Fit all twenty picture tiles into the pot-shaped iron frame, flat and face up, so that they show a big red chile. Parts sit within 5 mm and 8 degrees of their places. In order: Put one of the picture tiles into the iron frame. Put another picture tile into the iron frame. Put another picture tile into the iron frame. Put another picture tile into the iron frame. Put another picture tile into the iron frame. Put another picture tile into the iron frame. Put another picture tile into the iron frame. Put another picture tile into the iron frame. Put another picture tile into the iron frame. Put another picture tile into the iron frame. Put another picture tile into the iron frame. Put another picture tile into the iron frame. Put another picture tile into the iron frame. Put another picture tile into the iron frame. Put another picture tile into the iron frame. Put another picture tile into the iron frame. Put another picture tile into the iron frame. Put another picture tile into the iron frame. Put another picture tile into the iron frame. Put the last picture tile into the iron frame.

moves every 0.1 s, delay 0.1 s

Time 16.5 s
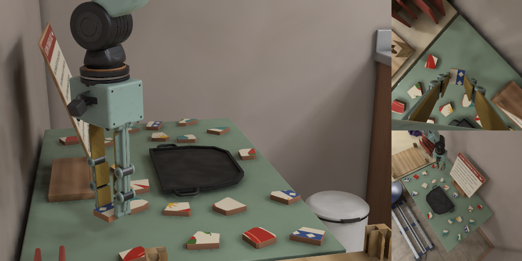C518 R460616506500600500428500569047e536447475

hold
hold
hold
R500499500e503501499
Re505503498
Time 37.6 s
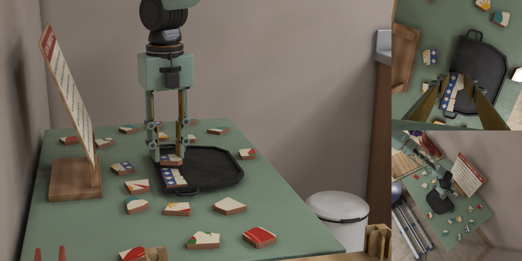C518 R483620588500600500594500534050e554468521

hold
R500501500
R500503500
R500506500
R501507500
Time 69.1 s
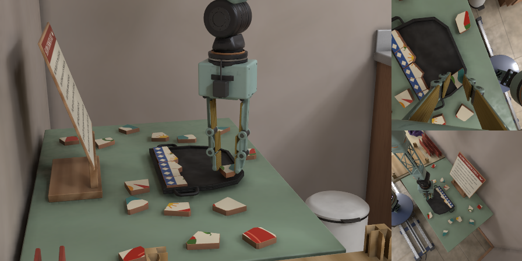C518 R520623572500600500593500464042e551426556

R501505500
R502504500
R502503500
hold
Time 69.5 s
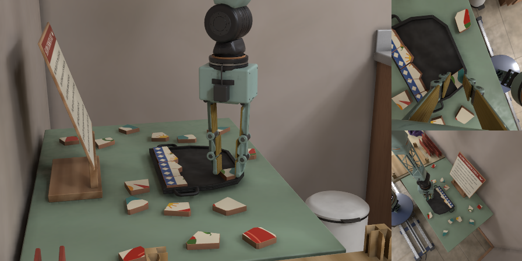C518 R520624572500600500593500464042e550427556

R500501500
hold
hold
R500500500500500500510
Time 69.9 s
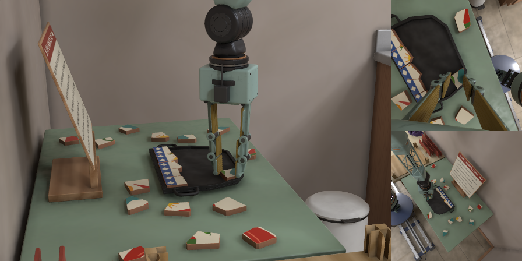C518 R520625572500600500593500464042e550427557

R500500500500500501506
hold
hold
hold
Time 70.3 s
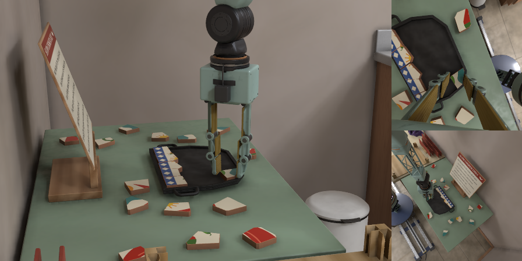C518 R520625572499600500593500464048e550427557

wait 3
R500501499
hold
hold
R500495499
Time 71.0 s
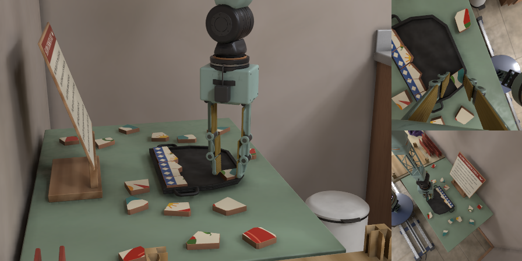C518 R520625572500600500593500464048e550427556

R500489500500500500519
R500484503
R497484509500498500500
R492489524500494500500
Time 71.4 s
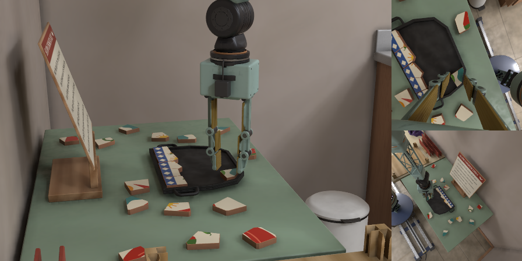C518 R520620573500600500594500465053e555423555

R485495540500490500500
R481501555500487499500
R479501561500485499500
R478500565501485500500
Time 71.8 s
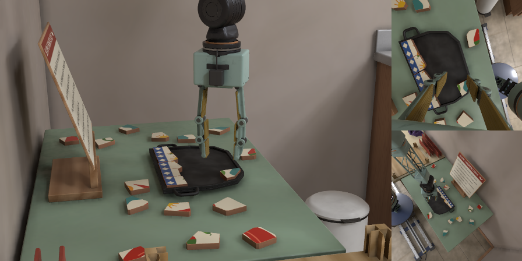C518 R514618590500600499598500480067e555427565

R478501565501485501500
R478501565502485501500
R478501565502484501500
R478501565503484501500
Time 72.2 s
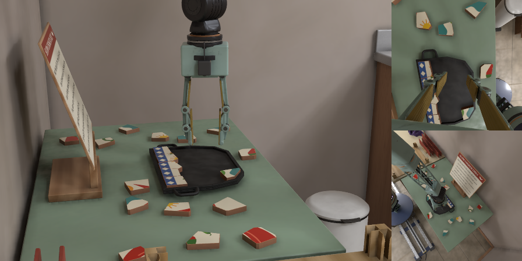C518 R506618613500600498600500499067e554433576

R479502563503485501500
R480504557503487501500
R483506550503489501500
R488507535503492501500
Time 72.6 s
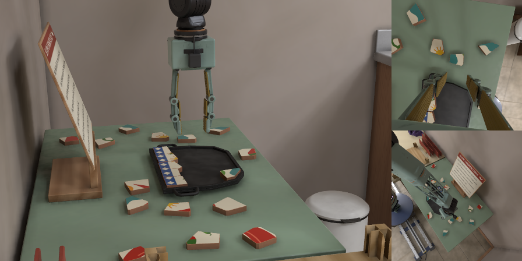C518 R497618638501600498598500520067e551442589

R492506522503495501500
R496505510
R498503503502499501500
hold
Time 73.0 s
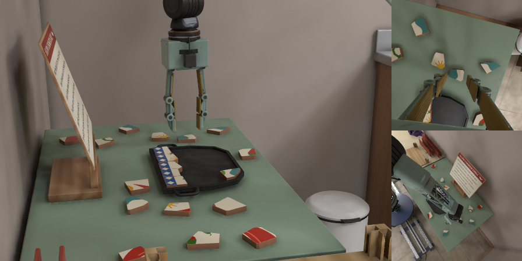C518 R494621649501600499596500528067e549448595

R500500500
hold
hold
hold
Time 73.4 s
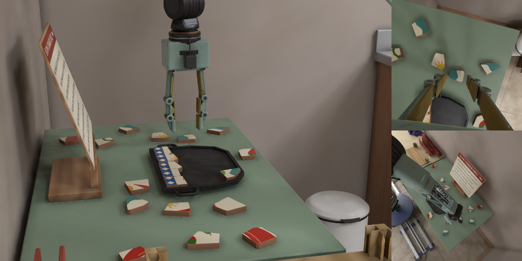C518 R494621649500600500596500529067e549448595

R500502500
R499505500
R499510500
R499513500
R500514500
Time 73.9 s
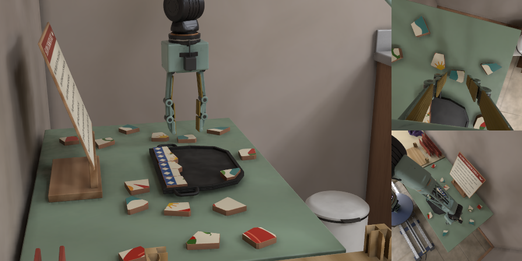C518 R493624649500600500596500529067e548450596

R500511500
R500506500
R500503500
hold
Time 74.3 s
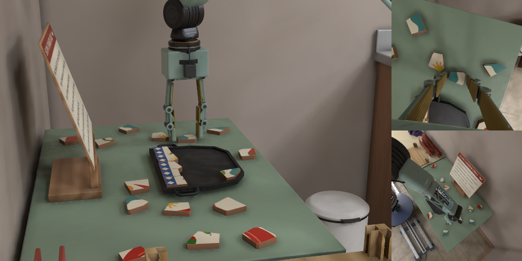C518 R493627649500600500596500529067e547452597

hold
R500500500500501500483
hold
R500500500
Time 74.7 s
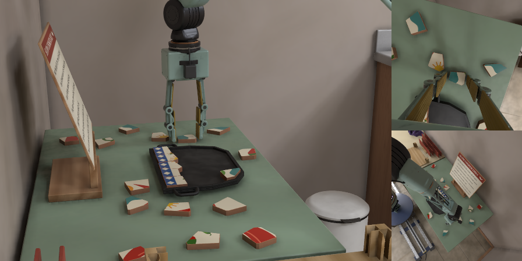C518 R493628649500600500596500528066e547452597

hold
hold
R500500500500500500496
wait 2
R500494500
R500486500
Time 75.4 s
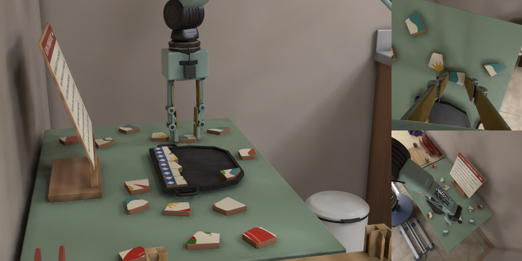C518 R493628649500600500596500528053e547452597

R501476498500502500500
R502471495500507500500
R506477485500520500500
R510486475500532500500
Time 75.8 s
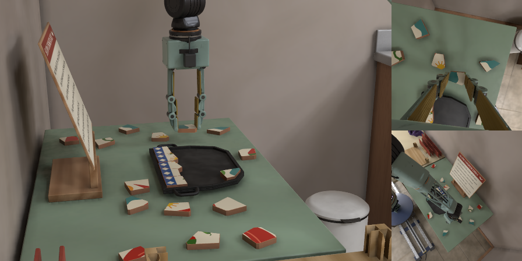C518 R494618648499600501598501521053e550446594

R512495470499539499500
R512498469499541499500
R511500470498541499500
R511500470499539499500
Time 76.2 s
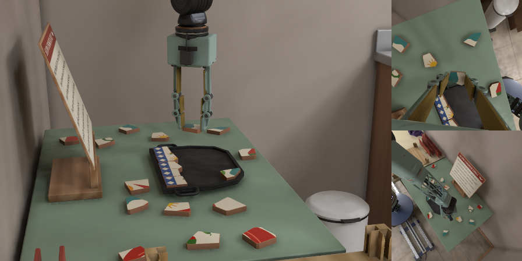C518 R499616636499600501594501465053e553439586

R512500470499539499500
R512500470499539500500
R512499471499539500500
R512500470498539500500
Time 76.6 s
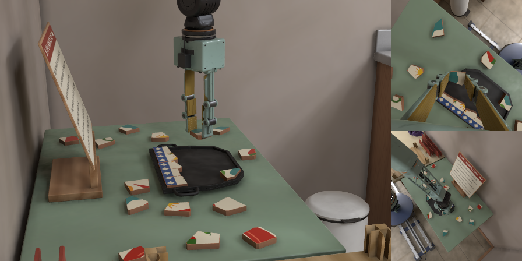C518 R504616623499600501560502420053e554434580

R512500471498539499500
R512500470498539499500
R511500470499539499500
R511500471499539500500
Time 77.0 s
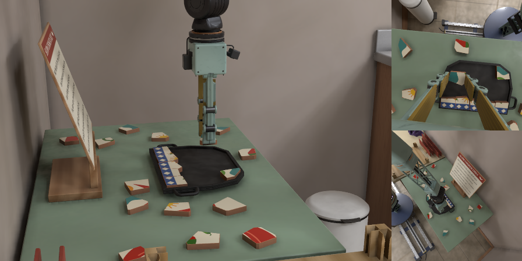C518 R509616611500600501508501400053e556430574

R512499471499539500500
R512499470498539500500
R512500470498539499500
R512500471498540499500
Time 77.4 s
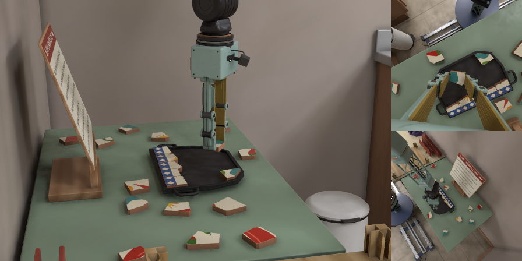C518 R513616599499600501453501412053e557427568

R511502471499539500500
R511504471499538500500
R510506475499533500500
R508507481499525499500
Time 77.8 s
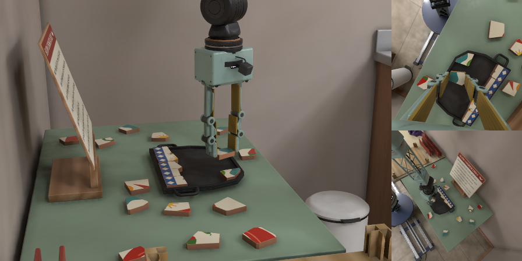C518 R518617587499600501414500449053e557424562

R505507489498516499500
R502506495
R501504499499502500500
hold
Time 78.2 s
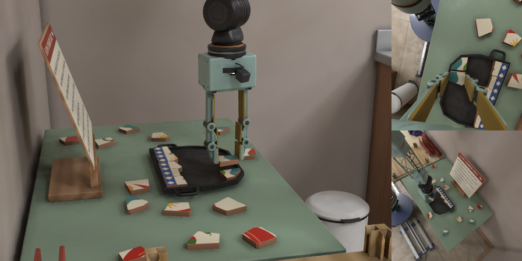C518 R520620583500600500406500467053e555425561

hold
hold
R499501499
R499503499500501500500
R500506500
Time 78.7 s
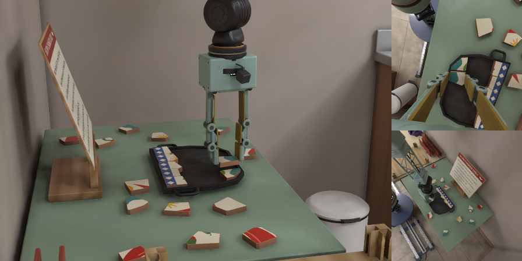C518 R520620583500600500405500467053e555425561

R500507500
R500507500
R500505500
R501504500
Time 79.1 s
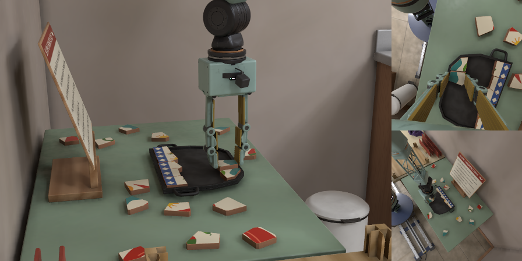C518 R520623583500600500405500468053e553427562

R502503499
R502503499
R501502499
hold
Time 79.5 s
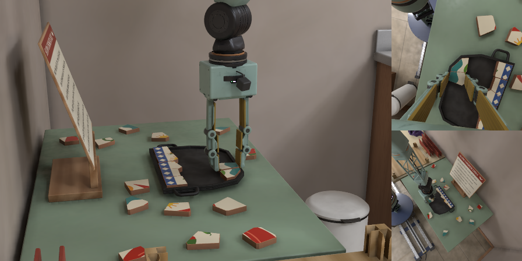C518 R520624582500600500405500468053e552428563

hold
hold
R500500500500500500510
R500501500500500500506
hold
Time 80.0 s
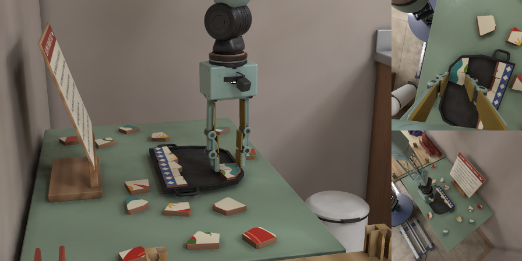C518 R520625582500600500405500468053e552428563

hold
hold
hold
R500495500
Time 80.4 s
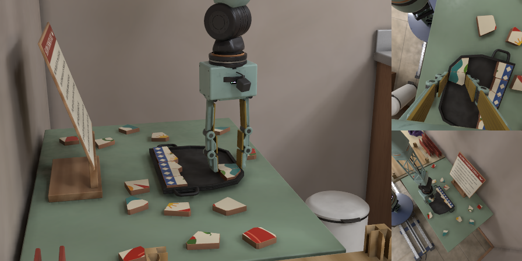C518 R520625582500600500405500468059e551428563

R500489501
R498484503
R495483507500499500500
R485489519500497500500
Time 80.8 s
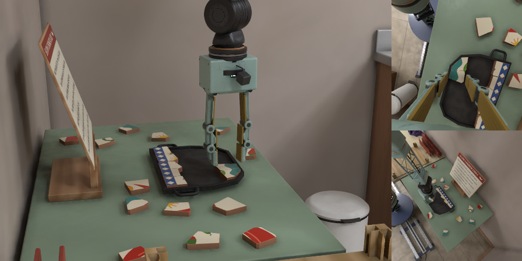C518 R520620583500600500405500468059e555426561

R474496534500495500500
R463501546499494500500
R460500551500493500500
R458500554501492500500
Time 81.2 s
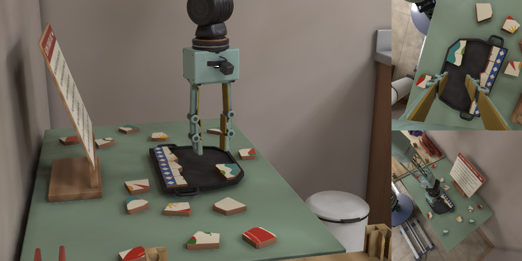C518 R508618597500600499408500461059e554428566

R457501555501492501500
R458501555502492501500
R458500554502492502500
R457501554502492502500
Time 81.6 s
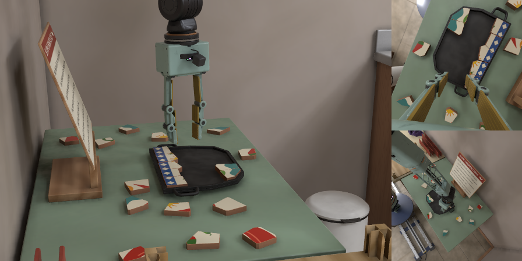C518 R491618619502600498413500451059e547438577

R458502554502492502500
R458501554503492502500
R458501554503492502500
R457501554502492502500
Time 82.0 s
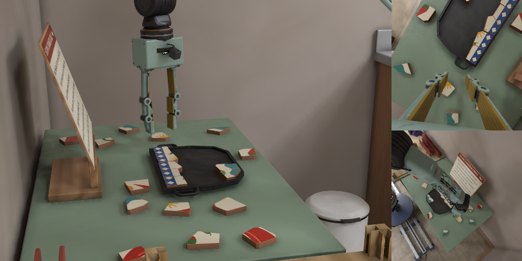C518 R472617644502600498420500440059e538454590

R457502554502493502500
R458502554503493502500
R460504551503493502500
R466506543502494502500
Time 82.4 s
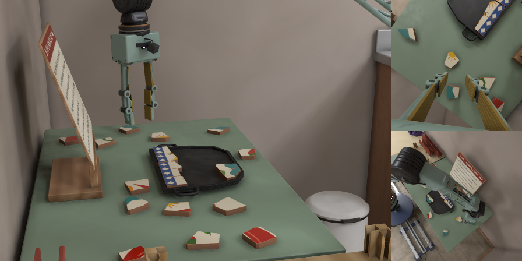C518 R455618665502600498427500432059e530473601

R474507534502495503500
R483507521503497503500
R491506511
R496504503
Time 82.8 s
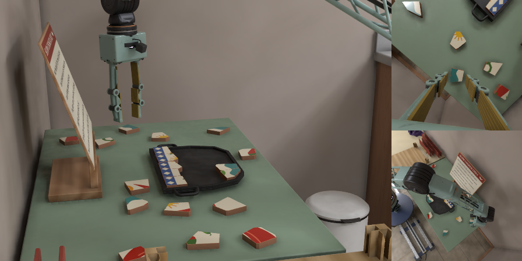C518 R447620675501600498430500428059e526483606

hold
hold
R500500500
R500501500
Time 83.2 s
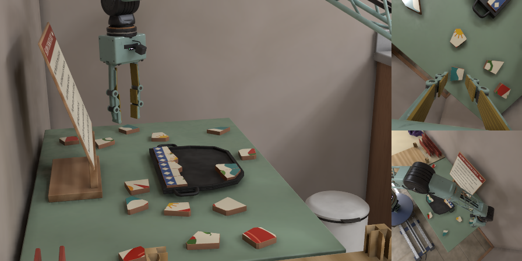C518 R447621676500600500430500428059e526483606

hold
R500501500500499500500
R500502500
R500505500
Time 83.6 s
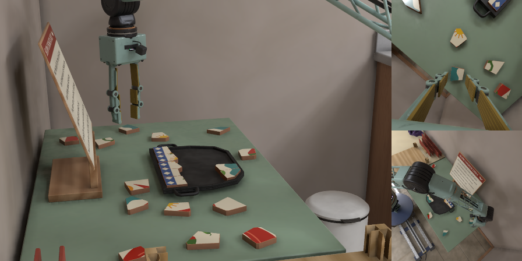C518 R447621676500600500431500428059e526483606

R500510499500499500500
R500513499
R500513500
R500510500
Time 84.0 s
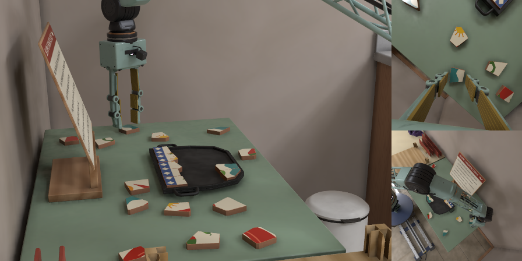C518 R447626675500600500431500427059e525486607

R500507500
R500504500
hold
R500500500500500500484
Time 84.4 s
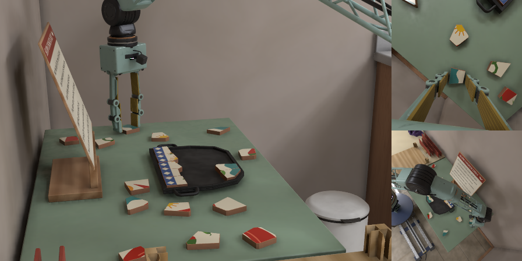C518 R447628675500600500431500427059e525486607

hold
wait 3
R500500500500500500496
hold
hold
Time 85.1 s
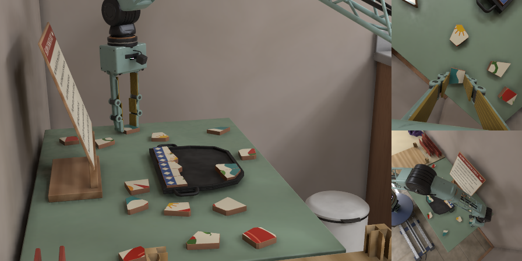C518 R447628675500600500431500427047e525486607

R500494500
R500487500
R502476498
R505471494500501500500
R516475481500504500500
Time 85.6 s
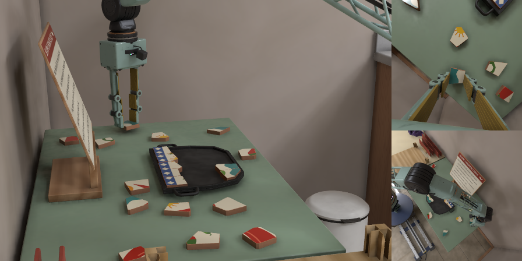C518 R447623675500600500431500427047e526483606

R528486467499507499500
R538495456499510499500
R543497451499511499500
R545498449498511498500
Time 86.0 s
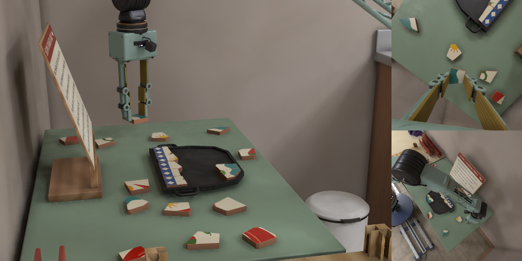C518 R457616664499600501425500434047e533466598

R546499448497511498500
R545499449497511497500
R545500448497512497500
R544499449498512497500
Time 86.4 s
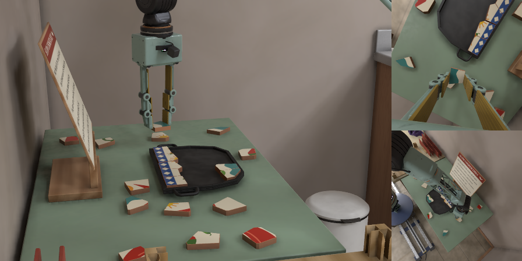C518 R476616643498600502416499446047e542448588

R545500449498511498500
R545499449498511498500
R545500449497511498500
R544500449497511498500
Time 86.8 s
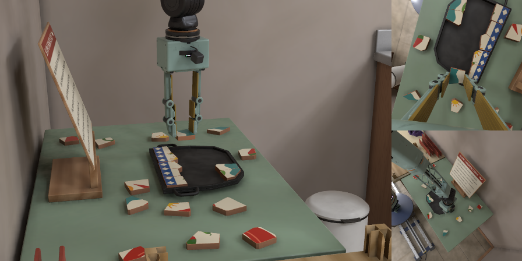C518 R496616619498600502407499463047e552433575

R543502450497511498500
R539504456498510498500
R532507464498508497500
R521508476498505497500
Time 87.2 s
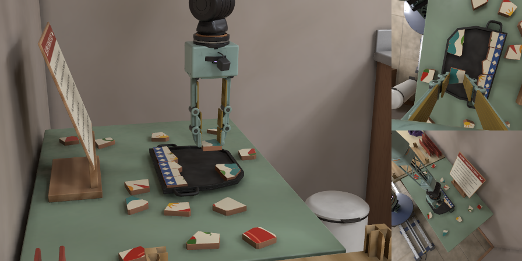C518 R512617601498600502403498476047e557427568

R511507486498503498500
R505506495
hold
hold
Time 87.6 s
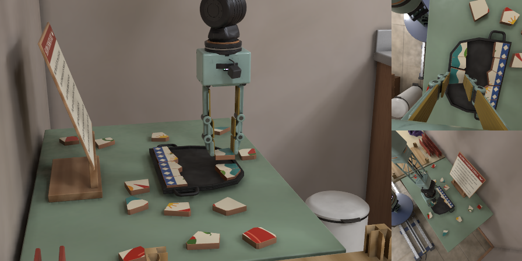C518 R518620594500600501402500481047e556427566

R499500500
hold
hold
R500501500
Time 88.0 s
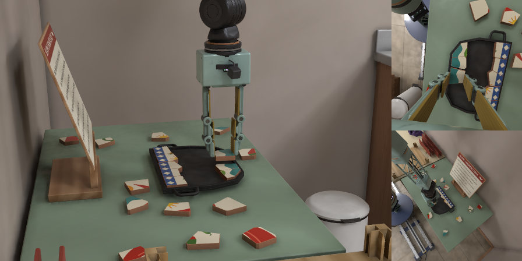C518 R518620594500600500402500481047e556427567

R500503500
R501506500
R501507500
R500507500
